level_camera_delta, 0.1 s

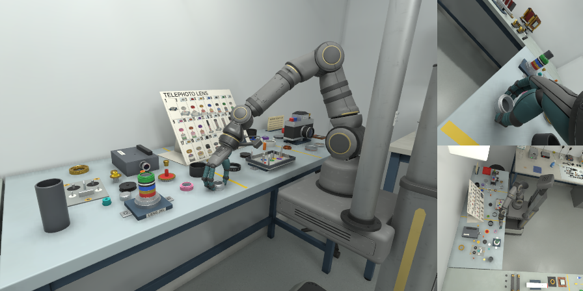R 1 301 643, 0 100 0, -77 0 -64, 36, tips 13 13 105, 20 62 105, 6 62 105. Base. Camera 314, 0 27 96, 100 -2 0

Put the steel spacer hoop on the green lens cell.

R500500500500500500484t501511498i499496499m499497499 B500500500
